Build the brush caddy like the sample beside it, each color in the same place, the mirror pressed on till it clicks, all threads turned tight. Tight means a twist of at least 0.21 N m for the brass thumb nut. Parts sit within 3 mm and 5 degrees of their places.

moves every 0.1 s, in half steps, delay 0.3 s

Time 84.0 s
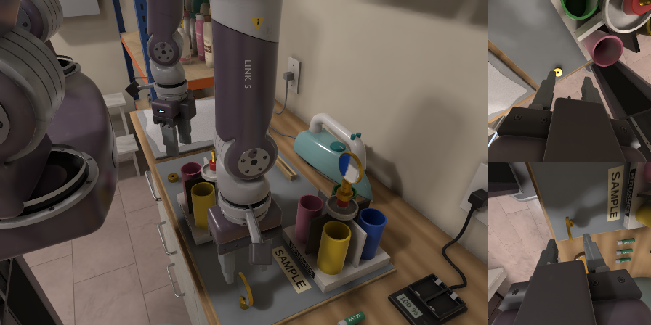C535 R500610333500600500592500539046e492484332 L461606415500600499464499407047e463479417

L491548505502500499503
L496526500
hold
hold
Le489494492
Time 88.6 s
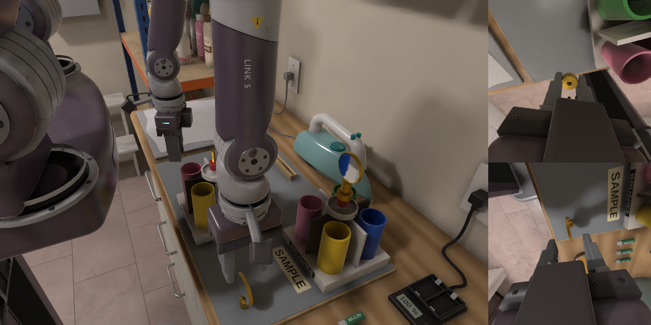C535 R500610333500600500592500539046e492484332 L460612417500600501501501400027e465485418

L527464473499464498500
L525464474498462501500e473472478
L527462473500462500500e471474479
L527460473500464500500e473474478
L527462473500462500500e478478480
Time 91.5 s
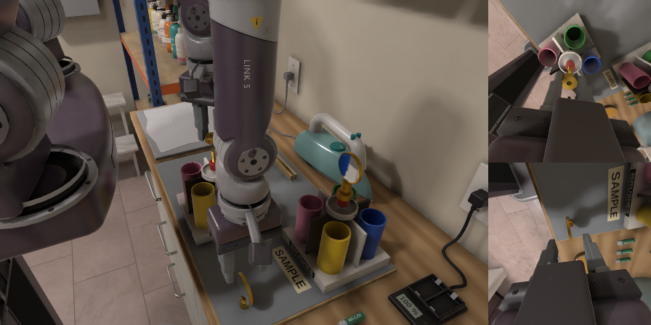C535 R500610333500600500592500539046e492484332 L484586392500600500593500464027e452468398

L497508499
L498506501
L498504501
hold
hold
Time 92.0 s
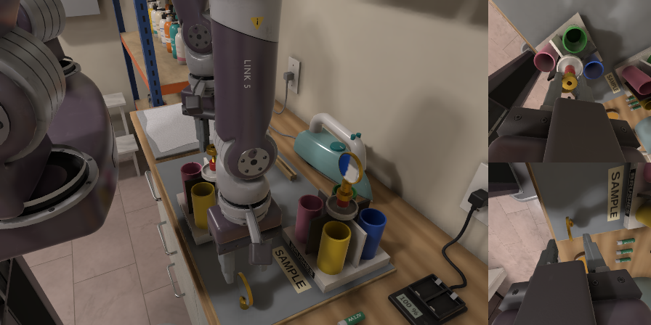C535 R500610333500600500592500539046e492484332 L484592392501600500593499464027e456472397

hold
L496506502
L496514502
L498518501
L497516499500506500500
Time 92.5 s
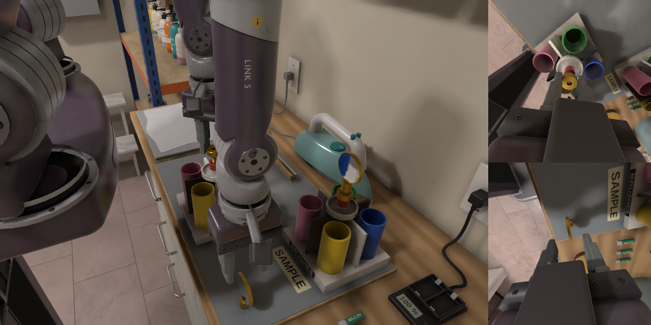C535 R500610333500600500592500539046e492484332 L484593392501600500593499464027e456472397

L497508499499542498500
L496502502499582498500
L498500501500600500500
L498500501500602500500
L498500501500602500500
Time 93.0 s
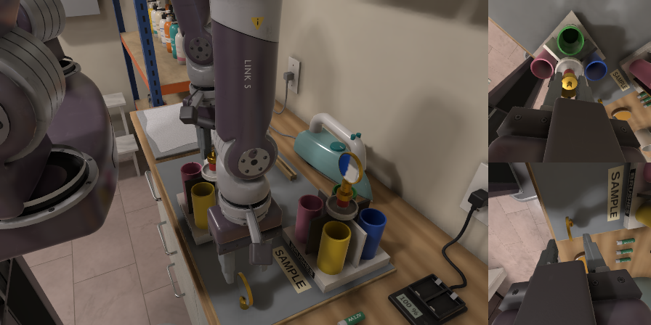C535 R500610333500600500592500539046e492484332 L484597392501600499583499445027e459475397

L498500501499602498500
L498500501499602498500
L498500501501604497500
L498500501501602497500
L498500501500602500500
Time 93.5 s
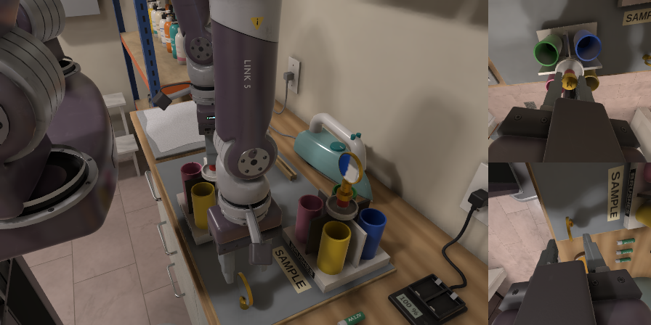C535 R500610333500600500592500539046e492484332 L484597392501600499501499400027e459475397

L498500501500602500500
L498500501500602500500
L498500501499602498500
L498502501499602498500
L498500501501602497500
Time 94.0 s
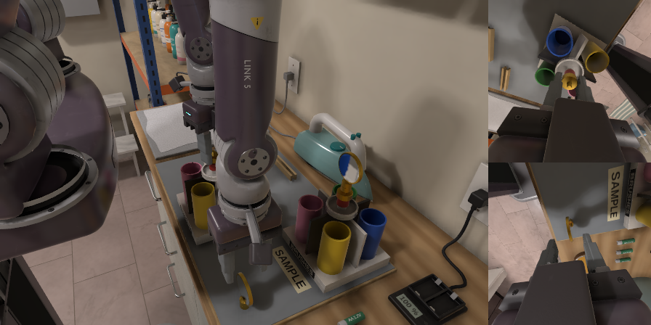C535 R500610333500600500592500539046e492484332 L484597392501600499418500443027e459475397

L498500501501602497500
L498500501500602500500
L498500501500602500500
L498500501499600498500
L498500501499602498500
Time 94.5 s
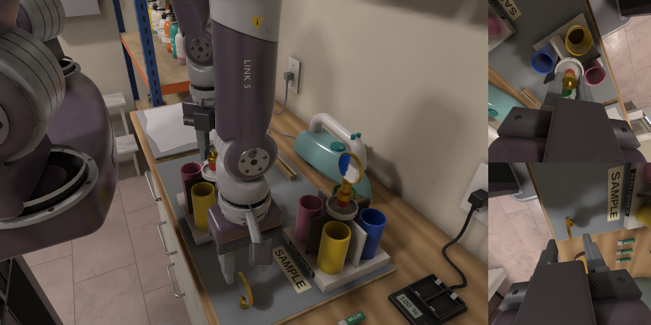C535 R500610333500600500592500539046e492484332 L484597392500600499407501536027e458475397

L498500501499602498500
L498500501499594498500
L498500501499558498500
L500500500499520498500
hold
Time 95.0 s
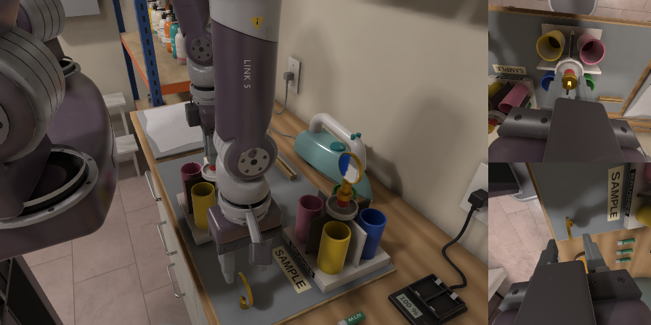C535 R500610333500600500592500539046e492484332 L484597392500600499476501597027e458475397

hold
L498500501500500500510
L498500501500500500508
hold
hold
L496498500500476500500
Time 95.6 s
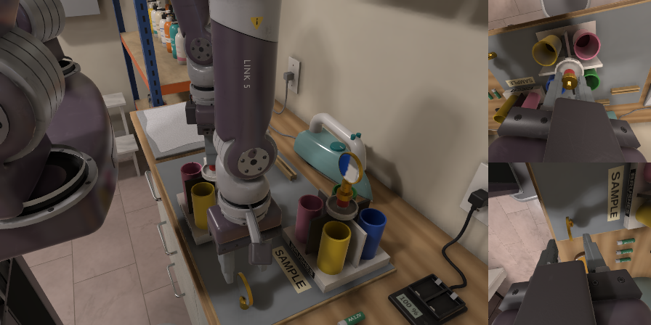C535 R500610333500600500592500539046e492484332 L484597392500600499494501600036e458475397

L497498499500434500500
L497500499500404500500
L498500501500396500500
L498498501500394500500
L498498501500394500500
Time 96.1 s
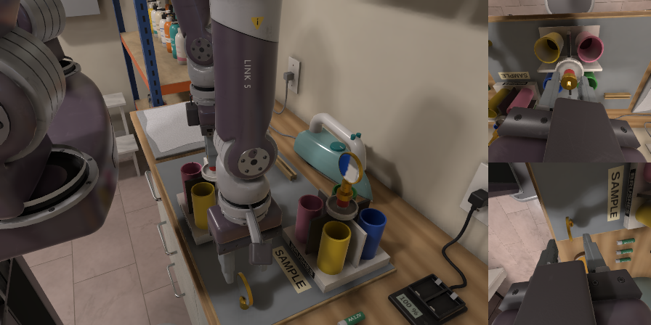C535 R500610333500600500592500539046e492484332 L484597392500600499470501596035e458476397

L496498500501396502500
L496498500501396502500
L497500499500394500500
L498500501500394500500
L496498502500394500500
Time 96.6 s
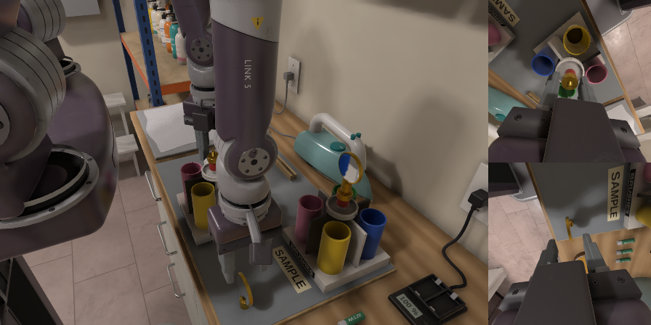C535 R500610333500600500592500539046e492484332 L484597392501600499403501526035e458476397

L496498502500396500500
L497498499501394502500
L498498501501394502500
L498500501500396500500
L498500501499394498500
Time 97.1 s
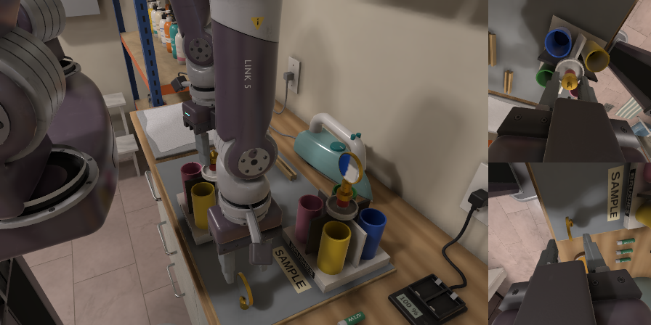C535 R500610333500600500592500539046e492484332 L484597392501600499426500433035e458475397

L498498501500394500500
L496498500498394501500
L496498500500396500500
L498498501500396500500
L498498501500394500500
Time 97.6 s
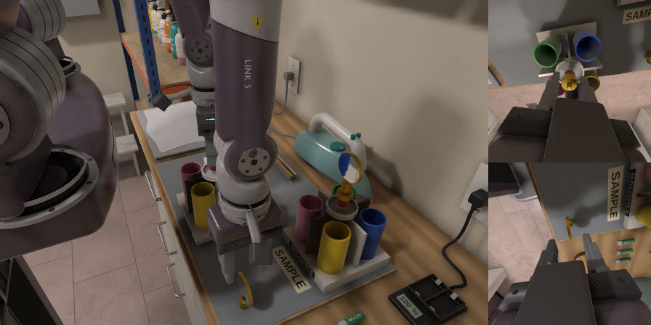C535 R500610333500600500592500539046e492484332 L485597392501600500518500402035e458476397

Re498500501 L498500501500394500500e509498500
L497500499500396500500
L497498499500394500500
L496498502500394500500
L496498502500394500500
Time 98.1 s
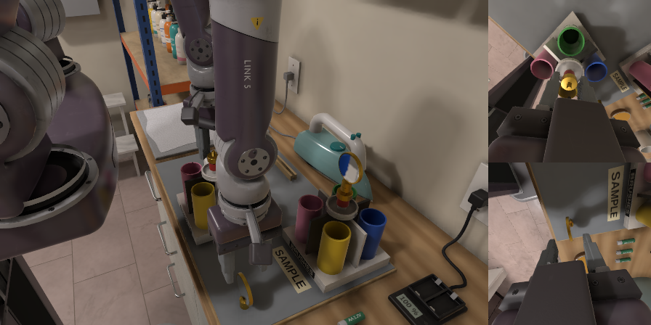C535 R500610333499600500592500539046e492484332 L485597392501600500593499463035e459475397

L496500500500418500500
L497498499500462500500
L498498501
hold
L496500502500500500465
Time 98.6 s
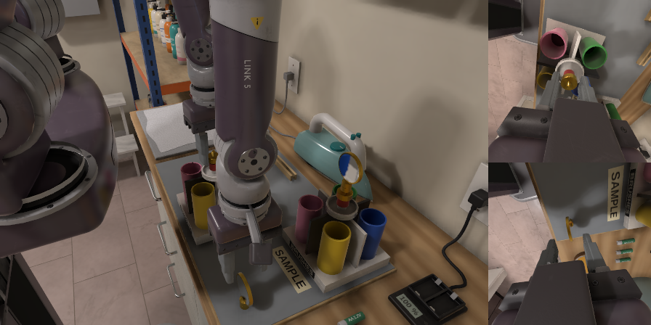C535 R500610333500600500592500539046e492484332 L484597392500600499585500553035e459475397

hold
L497498499
hold
L498498501499524498500
L498498501499568498500
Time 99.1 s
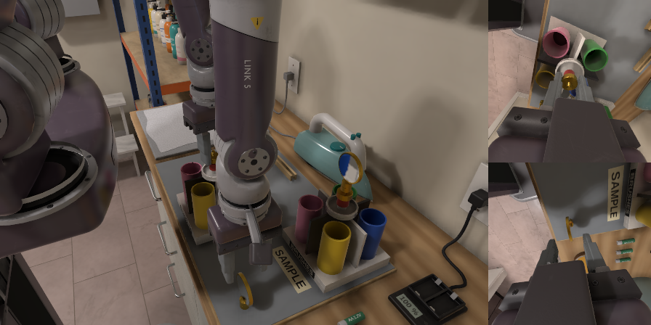C535 R500610333500600500592500539046e492484332 L484597392500600499583500556027e459475397

L498498501500596500500
L498498501500604500500
L498498501499604498500
L498498501499606498500
L498498501499604498500
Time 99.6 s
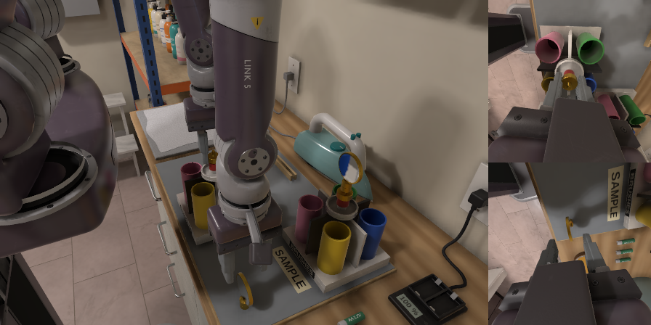C535 R500610333500600500592500539046e492484332 L484597392500600499599500516027e459475397

L497498499499604498500
L497498499500606500500
L497498499500606500500
L497498499499606498500
L498498501499604498500
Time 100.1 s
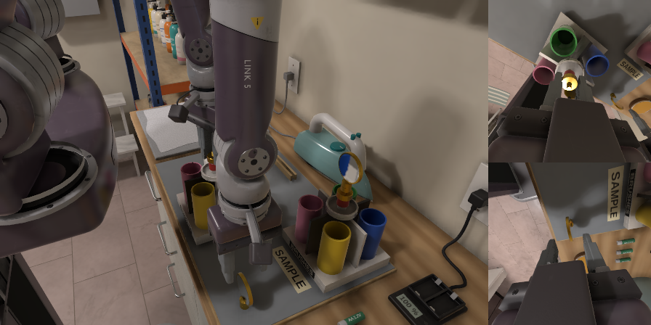C535 R500610333500600500592500539046e492484332 L484597392501600499567499426027e459475397

L498498501500604500500
L497498499500604500500
L497498499500604500500
L497498499500606500500
L496498500499604498500
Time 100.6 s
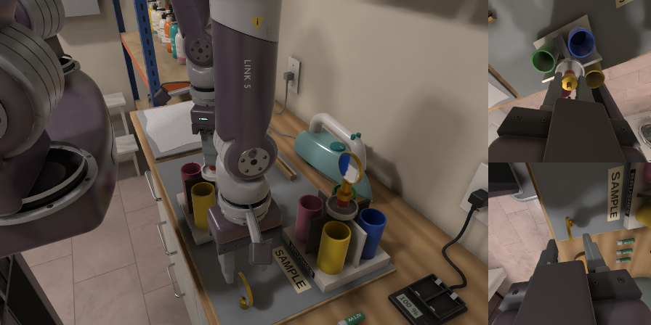C535 R500610333500600500592500539046e492484332 L484597392501600499473500404027e459476397

L496498502499604498500
L498498501500604500500
L498498501500606500500
L498498501500606500500
L498498501500604500500
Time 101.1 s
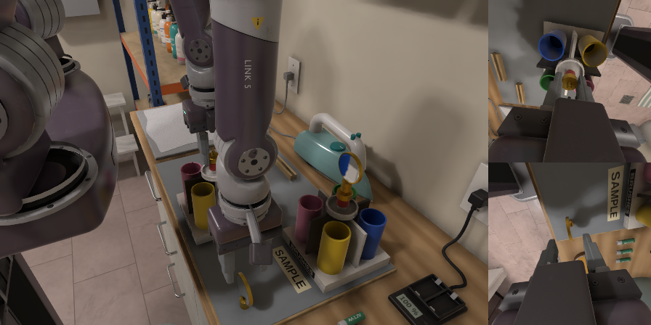C535 R500610333500600500592500539046e492484332 L484597392501600499404501471027e458476397

L498498501500606500500
L496498502499606498500
L496500502499606498500
L497498499499604498500
L497498499502580499500
